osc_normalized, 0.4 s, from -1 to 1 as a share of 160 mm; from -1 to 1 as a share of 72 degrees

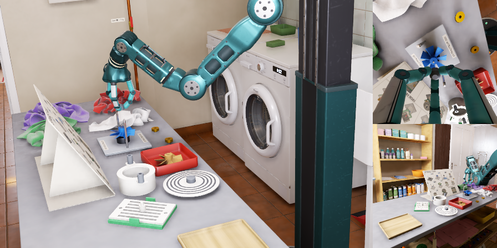R 543 -239 971, 0 0 -100, -61 79 0, 17, tips 0 -17 151, 15 9 151, -15 9 151. Base. Camera 624 1483 1514, -17 -92 -35, -98 20 -7

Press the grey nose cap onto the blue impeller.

[0.029, 0.001, -0.250, 0.000, 0.000, 0.000, 0.97, 0.000, 0.000, 0.000, 0.000, 0.000, 0.000, 0.000, 0.000, 0.000, 0.000, 0.000, 0.000]
